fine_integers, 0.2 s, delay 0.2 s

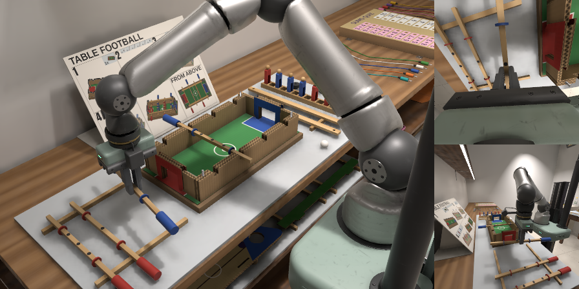R 460 304 106, 0 0 -100, -19 -98 0, 9. Base. Camera -188 711 715, 57 -59 -57, -74 -67 -4
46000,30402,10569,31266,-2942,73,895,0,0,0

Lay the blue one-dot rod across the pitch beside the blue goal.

46610,20475,14245,28578,-13060,-52,0,2,-15,0
